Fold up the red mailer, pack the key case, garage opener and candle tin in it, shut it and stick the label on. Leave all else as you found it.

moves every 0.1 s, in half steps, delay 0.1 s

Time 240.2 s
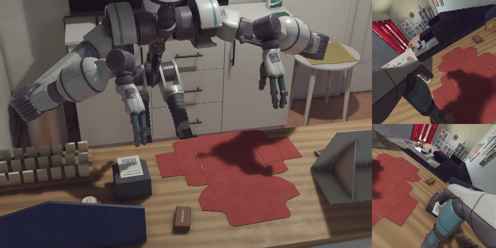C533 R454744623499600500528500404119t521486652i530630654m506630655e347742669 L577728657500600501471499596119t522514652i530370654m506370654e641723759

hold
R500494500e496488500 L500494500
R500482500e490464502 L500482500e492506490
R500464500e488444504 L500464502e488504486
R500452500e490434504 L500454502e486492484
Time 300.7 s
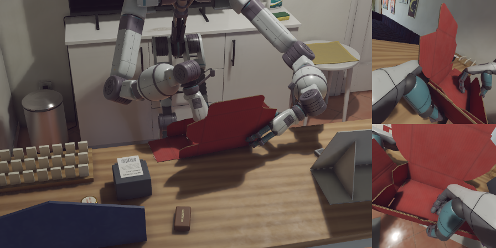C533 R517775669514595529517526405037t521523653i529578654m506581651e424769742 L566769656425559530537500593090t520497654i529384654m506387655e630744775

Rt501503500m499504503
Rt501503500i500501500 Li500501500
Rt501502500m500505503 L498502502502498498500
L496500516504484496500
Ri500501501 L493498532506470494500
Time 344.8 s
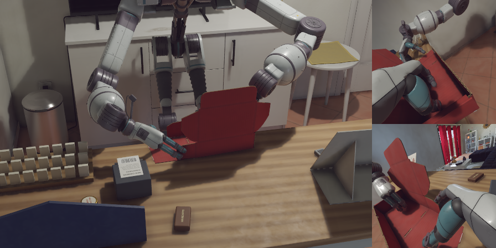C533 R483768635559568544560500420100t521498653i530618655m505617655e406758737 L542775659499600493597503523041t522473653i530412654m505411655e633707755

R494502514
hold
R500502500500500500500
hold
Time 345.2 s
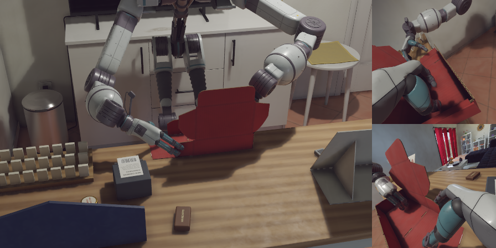C533 R482768639561567542557500418100t521498653i530618655m505617655e403760742 L542775659499600492597503523041t522473653i530412654m505411655e634707755

R500500500
hold
hold
R500500502 L498498502
L498496504
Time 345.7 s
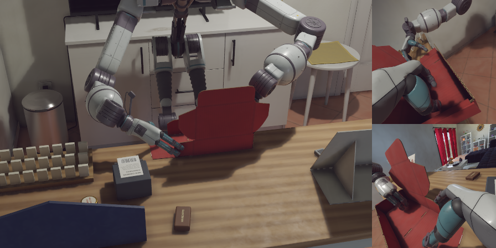C533 R482768639561567542557499418100t521498653i530618655m505617655e403760742 L542775659499600493597503523041t522473653i530412654m505411655e633707755

L500496504
L500498502
hold
hold
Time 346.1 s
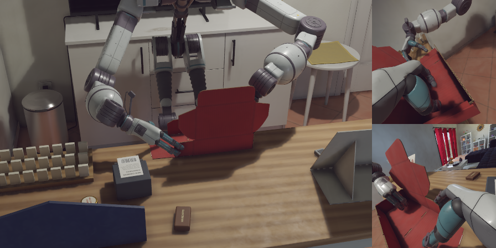C533 R482768639561567542557500418100t521498653i530618655m505617655e403760742 L542774659499600492597503523041t522473653i530412654m505411655e634707756

L500510500500498500500
L500518500
L502524500500498500500
L502526498500496500500t500499500
R500502500 L502526498
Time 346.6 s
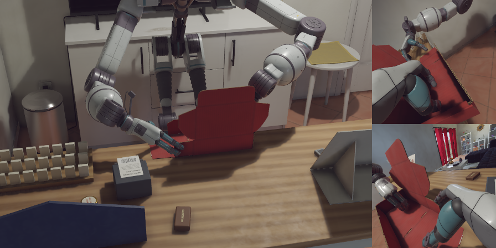C533 R482768639561567542557499418100t521498653i529618655m505617655e403760742 L542775660499600492597503524041t521473653i530412654m505411655e634708756

Lt500500501
Lt500499501i500501500m500501500
Lt501495500i500503500m500502499
R500502500500498500500 Lt501493499i500505499m500503499
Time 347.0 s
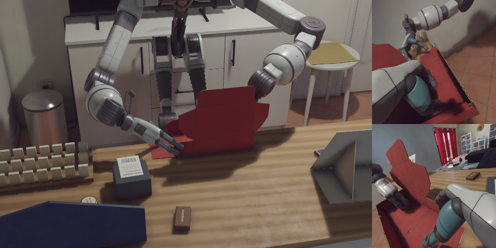C533 R482767639561567542557499418100t521498653i529618655m505617655e403761742 L542776659500600493597501526040t521472653i530412654m505411655e633707755

R494500516500488500500 Lt500494499i500504499
R493500534500478500500 L500526498t500496500i500502500m501500500
R505498548500472500500i501499500 Lt500499500i500499500m500499500
R520500553502474500500i501497500 Li500498500
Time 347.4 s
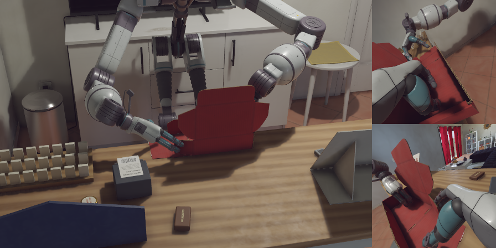C533 R481767645557567547565499424100t521498653i529620655m505617655e402760742 L542776659501600493597501526036t522471653i530416654m506413654e633707755

R523504543 Lt500499500
R517510532502500500500 Lt500499501i500497501
R501512532500514500500i501499500e469524547 Li500498501
R491512538502522500500e456528565 Lt500498500
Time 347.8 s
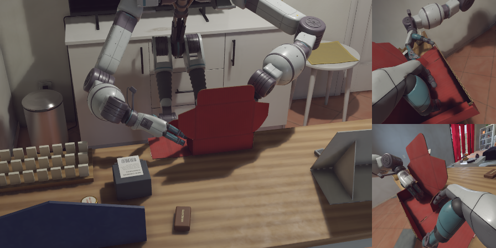C533 R484767654553567552570500429099t521498653i530617655m505617655e401762745 L542776659501600493597501526037t522472652i530415654m506413654e633707755

R499508532502532500500 Lt499499500
R512504516502538498500
R520502493500540498500i500501500 L500526500t500499500m500499500
R521502475500540498500
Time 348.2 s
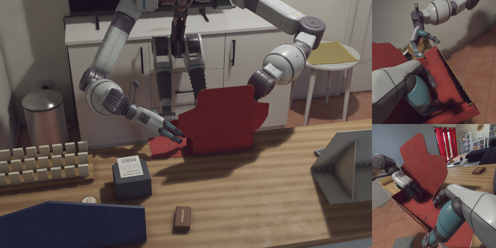C533 R486768660564567537550500413099t521498653i530616655m505617655e393770761 L542776659501600493597501526038t522472653i530415654m506413654e633707755

R521500463500536500500 Li500498500
R521500459502532500500i499501500
R531504469500528500500 Lt500498500i500499500
R542506485500522500500i500501500 Lt500496500i500501500m500501500
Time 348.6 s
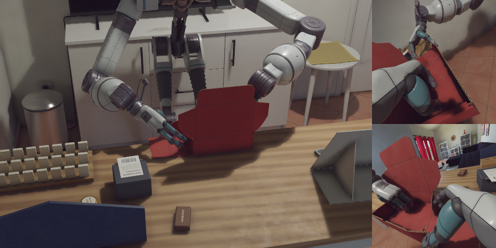C533 R490768652572567520526500404101t520497653i530618655m505617655e397773763 L542776659501600493597501526039t522472652i530414654m505412654e633707755

R534506495500514500500t501502500 Lt500494500m500502500
Li500502500
Rt503502501 Li500501500
Lt500496500
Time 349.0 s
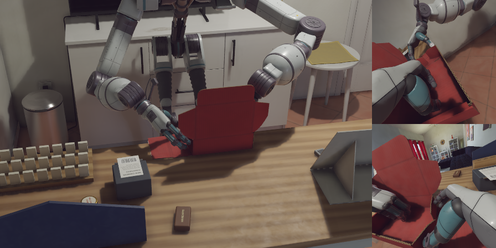C533 R495768651573567513518499402099t520498653i529618655m505617655e400775764 L542776659501600493597501526037t522472653i530415654m506414654e633707755

Ri501501500m500501500 Lt500498500i500498500m500499500
R520504499500502500500t503497500i501504500m500504500
R538504503500506500500t503496500i502505500 Lt500499500
R548506507502506500500t503495500i502504500 Lm500499500
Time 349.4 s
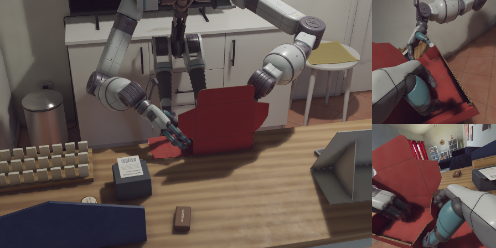C533 R495768651574567512517499401101t520498654i529619655m505619655e400775764 L542776659501600493597501526038t521472653i530414654m506413654e633707755

R552506508502504500500t505496500i503504500
R550506507500502500500t507497500 Lt501493499
R540506505i502503499 Lt501491499i500502500m500501500
R528504503t503496499 Lt501490499i500504500m500502500
